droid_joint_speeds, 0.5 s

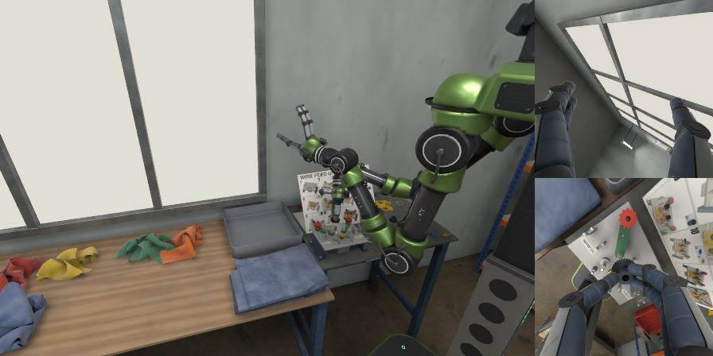R joints -30 25 80 39 -110 89, 504 91 175, 3 -3 -100, 69 -73 5, 12, tips 0 -15 145, 12 14 146, -12 15 146. L joints 13 0 144 1 -56 0, 561 327 630, 77 17 62, 60 13 -79, 126, tips 0 75 145, 12 -74 147, -12 -74 147. Torso joints 729. Base. Camera -204 973 924, 73 -52 -45, -58 -81 -1

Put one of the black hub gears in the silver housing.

[-0.01, 0.01, -0.09, -0.02, 0.05, -0.05, 1.00, 0.000, 0.000, 0.000, 0.000, 0.000, 0.000, 0.000, 0.000, 0.000, 0.00, 0.00, 0.00, 0.00, 0.00, 0.00, 0.00, 0.000, 0.000, 0.000, 0.000, 0.000, 0.000, 0.000, 0.000, 0.000, 0.000, 0.000, 0.000, 0.000]
